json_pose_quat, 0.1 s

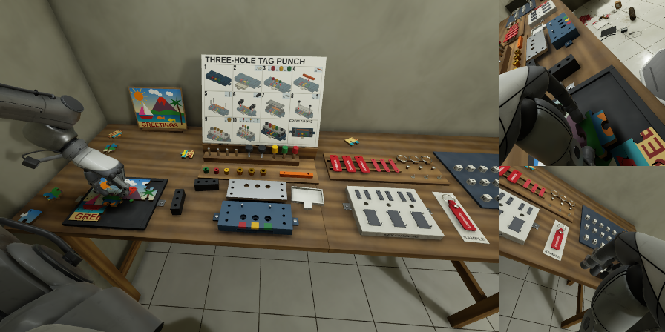R 480 -427 1049, 0 0 -100, 99 14 0, 104, tips 9 -10 133, 25 112 135, 7 113 135, -11 113 131. L 325 596 878, -10 -6 -99, -41 91 -2, 21, tips 15 -25 122, 18 -74 124, 7 -49 68, -11 -46 60. Base. Head 28 42. Camera 127 40 1384, 66 35 -67, 47 -88 0
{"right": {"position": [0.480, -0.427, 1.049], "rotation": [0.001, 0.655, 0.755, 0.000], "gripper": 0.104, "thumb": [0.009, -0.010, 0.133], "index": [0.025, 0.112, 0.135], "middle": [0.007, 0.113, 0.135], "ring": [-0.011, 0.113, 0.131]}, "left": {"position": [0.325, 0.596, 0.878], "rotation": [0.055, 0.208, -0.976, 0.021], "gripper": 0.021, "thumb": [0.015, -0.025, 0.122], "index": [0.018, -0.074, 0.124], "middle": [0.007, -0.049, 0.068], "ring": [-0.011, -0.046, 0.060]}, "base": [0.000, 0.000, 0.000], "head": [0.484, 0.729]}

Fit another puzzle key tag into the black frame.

{"right": {"position": [0.479, -0.427, 1.049]}, "left": {"position": [0.325, 0.595, 0.869], "rotation": [0.054, 0.207, -0.977, 0.019], "gripper": 0.006, "thumb": [0.016, -0.036, 0.120], "index": [0.019, -0.064, 0.120]}}
